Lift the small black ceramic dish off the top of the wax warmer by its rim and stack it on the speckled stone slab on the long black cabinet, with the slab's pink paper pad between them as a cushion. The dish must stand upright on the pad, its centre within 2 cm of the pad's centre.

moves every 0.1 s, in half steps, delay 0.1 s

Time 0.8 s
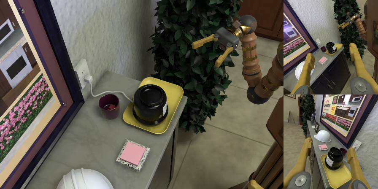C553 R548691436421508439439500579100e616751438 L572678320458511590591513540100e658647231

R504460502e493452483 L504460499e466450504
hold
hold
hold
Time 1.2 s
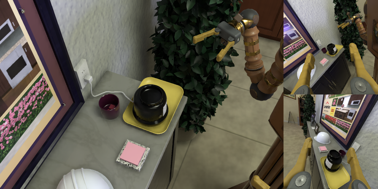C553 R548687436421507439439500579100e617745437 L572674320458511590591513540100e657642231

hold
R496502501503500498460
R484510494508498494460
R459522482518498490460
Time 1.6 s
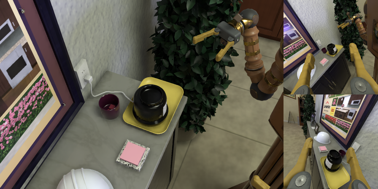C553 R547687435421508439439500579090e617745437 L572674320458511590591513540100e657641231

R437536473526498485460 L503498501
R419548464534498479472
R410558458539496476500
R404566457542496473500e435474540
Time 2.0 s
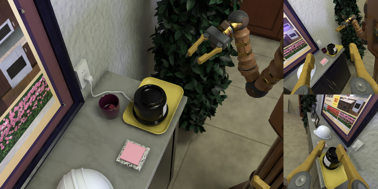C553 R536693431424524440437494577033e613744439 L572674320458511590591513540100e657641231

R406574458544496472500e434472541
R409582460544496472500e433470537
R416588463545496474500e433470529
R431594470542498476500e432482493
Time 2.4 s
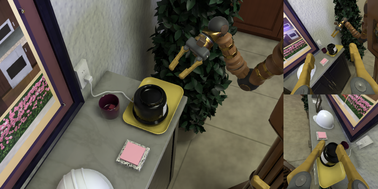C553 R520705423431549446433486573033e605740446 L572674320458511590591513540100e657641231

R446592479538498478500e428500428
R469578487529498482500e437508402
R486556490520498486500e450506410
R497532495513498491500e467500445
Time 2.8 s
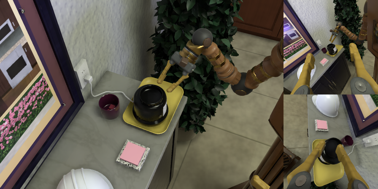C553 R511720420439567457430480568033e596740437 L572674320458511590591513540100e657641231

R502516499507500495500
hold
hold
hold
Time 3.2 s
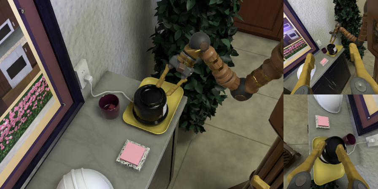C553 R511722419441569459429479568033e595740434 L572674320458511590591513540100e657641231

R504498502
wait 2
R505496504
R508496504
hold
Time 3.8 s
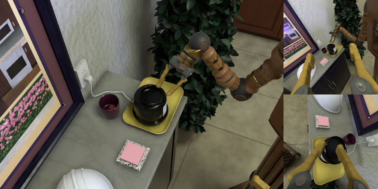C553 R511722419441570459429479568033e595740434 L572674320458511590591513540100e657641231

hold
hold
hold
R495504496e479496483
R485514489e475498464
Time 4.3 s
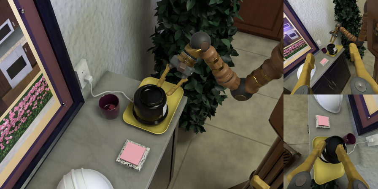C553 R512722420441570459429479568033e596740434 L572674320458511590591513540100e657641231

R475538481e480502443
R470558474e489504432
R478564479e500506444
R488558486
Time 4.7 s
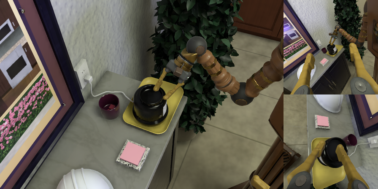C553 R507728416441569459429480568033e596742425 L572674320458511590591513540100e657641231

R498542497
R501526502
hold
hold
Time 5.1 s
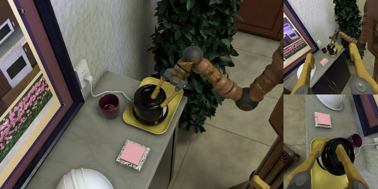C553 R506735415441570459429479568033e599743423 L572674320458511590591513540100e657641231

R504500502
hold
hold
R503498501498500501467
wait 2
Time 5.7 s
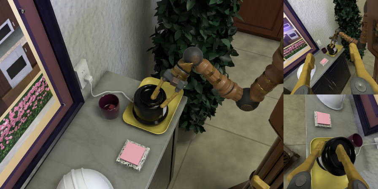C553 R506736415441569459429479568033e599743423 L572674320458511590591513540100e657641231

R504500502500500500500
hold
hold
hold
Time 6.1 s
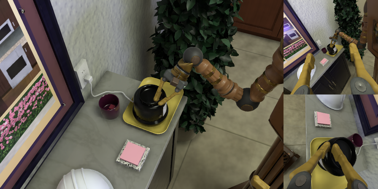C553 R506736415441569459429479568004e600743423 L572674320458511590591513540100e657641231

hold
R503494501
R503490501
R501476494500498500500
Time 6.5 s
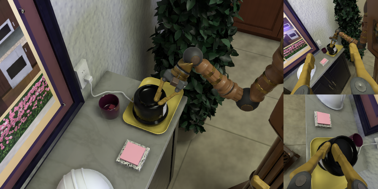C553 R506736415441569459429479568003e599743423 L572674320458511590591513540100e657641231

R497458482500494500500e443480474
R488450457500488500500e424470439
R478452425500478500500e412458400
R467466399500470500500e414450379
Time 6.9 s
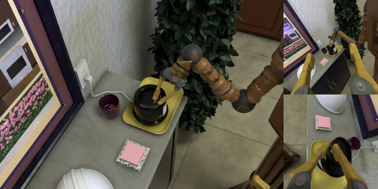C553 R504730412442570457427479565008e595742420 L572674320458511590591513540100e657641231

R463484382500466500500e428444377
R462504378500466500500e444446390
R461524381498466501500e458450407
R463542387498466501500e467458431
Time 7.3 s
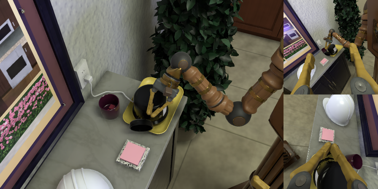C553 R498728393451570447416480551000e585735402 L572674320458511590591513540100e657641231

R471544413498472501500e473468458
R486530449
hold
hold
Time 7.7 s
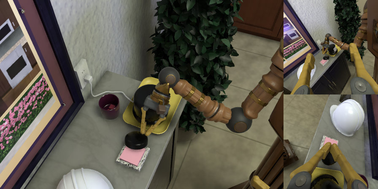C553 R493735380459569440410480538000e582730392 L572674320458511590591513540100e657641231

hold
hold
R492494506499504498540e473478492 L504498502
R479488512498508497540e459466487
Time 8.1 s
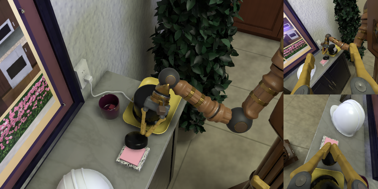C553 R493735380459569440410480538000e583731392 L572674320458511590591513540100e657641231

R451476524494516492540e436448488
R426468537492526488540e418426486
R401458547490534485540e400402489
R390452552489540484540e395388495
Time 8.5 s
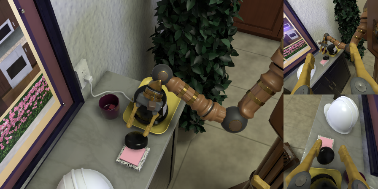C553 R482731385456569443414487549067e573722389 L572673320458511590591513540100e657641231

R389452550490540482533e396382508
R398454549491538484500e405384517
R420462538492530488500e425404525
R446470527494522492500
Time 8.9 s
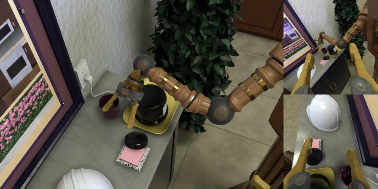C553 R466725391452570447424497565100e562709388 L572673320458511590591513540100e657641231

R473482517
R490490510
hold
hold
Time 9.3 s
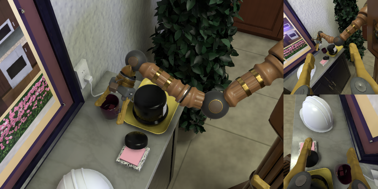C553 R461723394451571449428500570100e557701390 L572673320458511590591513540100e657641231

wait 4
R504498499
hold
hold
hold
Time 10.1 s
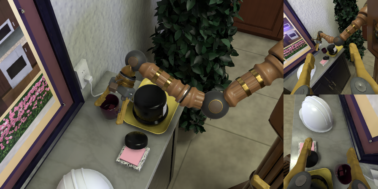C553 R460723394450571450429500570100e557701390 L572673320458511590591513540100e657641231

hold
R504496502e481464501
Re478442486
Re476420475
Re475416481
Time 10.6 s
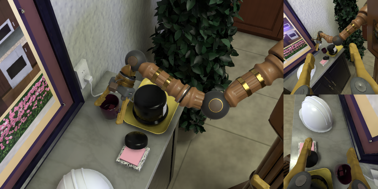C553 R460723394450570449429500570100e556696386 L572673321458511590591513540100e657641231

Re475414488
Re477412494
Re478410500
Re476412511
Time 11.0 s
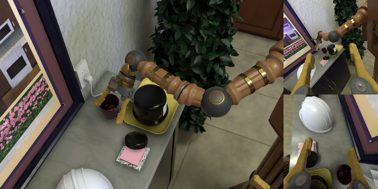C553 R460723394450570449429500570100e554681381 L572673321458511590591513540100e657641231

Re479416519
Re477420530 Le467496506
R507498503e477422538 Le469498504
Re479424546
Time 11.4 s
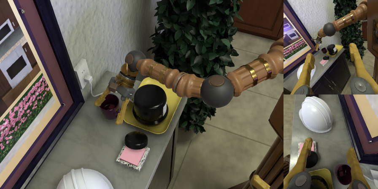C553 R460723394450570449429500570100e552666381 L572673321459511590591513540100e657641230

Re480430552 L504498499
Re479438561
Re479446568
R507496503e479452575
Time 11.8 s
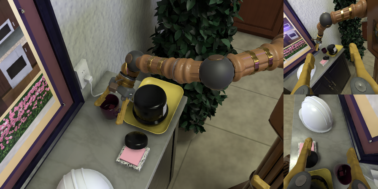C553 R460723394450570449429500570100e551654385 L572673320458511590591513540100e657642230

Re481460579
Re482468583
Re483478585
R507496503e483488587
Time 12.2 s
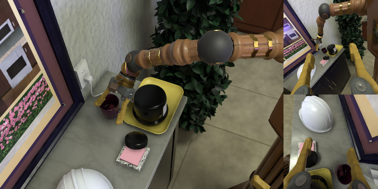C553 R460723394450571450429500570100e550642396 L572673320458511590591513540100e657642230

Re483504575
hold
hold
hold
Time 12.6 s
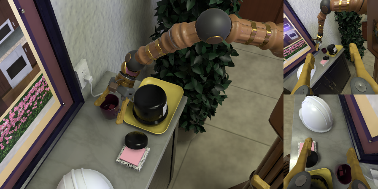C553 R460723394450571449429500570100e550635409 L572673321458511590591513540100e657642230

hold
hold
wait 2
R504500502500504500500
R500504500502508499500
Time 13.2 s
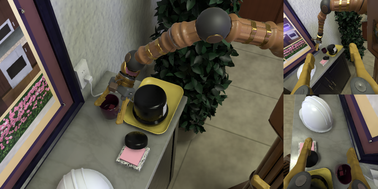C553 R460723394451571450429500570100e550634410 L572673320458511590591513540100e657642230

R496510498502516499500e484544484
R491516494503522498500e485546481
R487524492505532497500e486548476
R484528491505540497500e486552469
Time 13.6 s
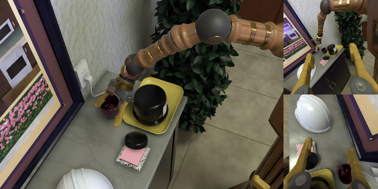C553 R459725393448572455435500576100e549635409 L572673320458511590591513540100e657642230

R484532491506548498500e487554460
R489534491507554500500e489556449
R497536492508558502500e493558437
R510538493506568501500e499558425
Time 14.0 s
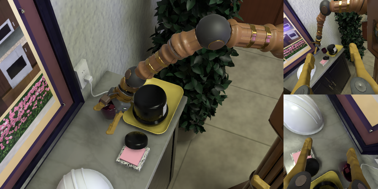C553 R455730390440575472457498590100e549637406 L572673320458511590591513540100e657642230

R518534529503584505500e491550465
R521530495502578513500e489556476
R526520489500578522500
R547520477503572525500
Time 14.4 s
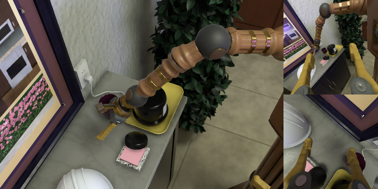C553 R452736389431572504503496600100e549642398 L572673321458511590591513540100e657642230

R557508485502574528500e504562439
R565502489499578530500e500566454
R572496492498576533500e496568466
R578490493501572533500e497570468
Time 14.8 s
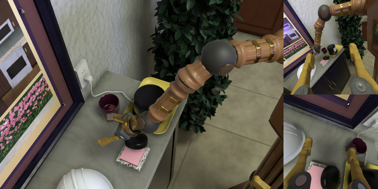C553 R460736386429561535543499590100e552645388 L572673320458511590591513540100e657642230

R584484491502568535500e498570470
R589478487505562535500e500570471
R589472487505556535500e502568467
R587472489506550533500e503566469
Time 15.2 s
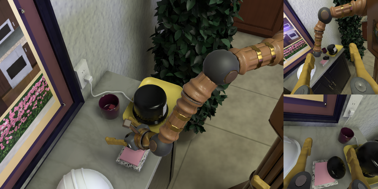C553 R471734385434549557569508572100e553648384 L572673320458511590591513540100e657642230

R581472488506544530500e503564473
R575472489507538527500e501562477
R566476491507532524500e502560482
R554478494506524520500e500556483
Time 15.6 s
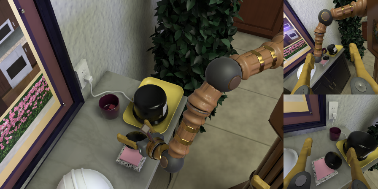C553 R485729382443535575582520553100e554652379 L572673320458511590591513540100e657642230

R543482495505518514500e500552486
R528488498504510509500e500546490
hold
hold
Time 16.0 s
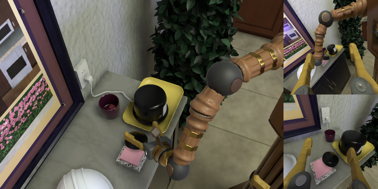C553 R490727381447530579585524548100e555653378 L572673320458511590591513540100e657642230

hold
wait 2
R506500501 L504500499
R506508501e497550495 L504510499e468502507
R507524503e497566495 L504524499e468518507
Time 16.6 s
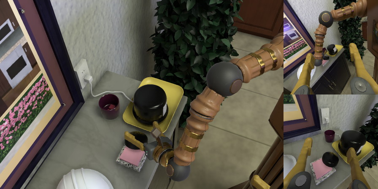C553 R490728381447529580585524548100e555653378 L572673320458511590591513540100e657642230

R507542503e497584495 L504544502e466536507
R505558504e497600495 L504558502e465550505
R504562502e497602495 L504562502e465554505
R504560502e497602495 L504560499e467552506
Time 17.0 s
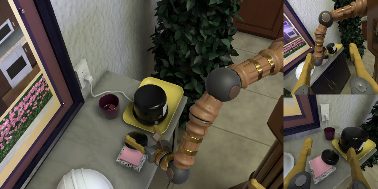C553 R490735381447529580585524547100e555659378 L572681320458511590591513540100e657647230

R504554502e497596495 L504556499e467550506
R507550503e498590497 L504552499e468546507
R505548504e498590497 L503550501e470546506
R505546504e498588497 L503546501e471546508
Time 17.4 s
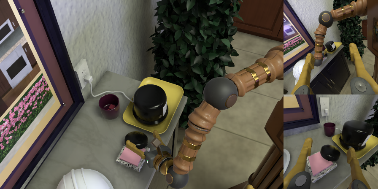C553 R490744381447529580585524548100e555669378 L572690320458511590591513540100e656656230

R504536502e498578497 L504536502e474540508
L506520501e474522508
hold
hold
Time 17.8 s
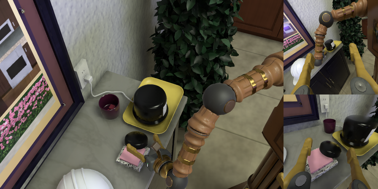C553 R490750381447529580585524548100e555676378 L572696320458511590591513540100e657664231

hold
hold
R505504507
R502512511
R499526520
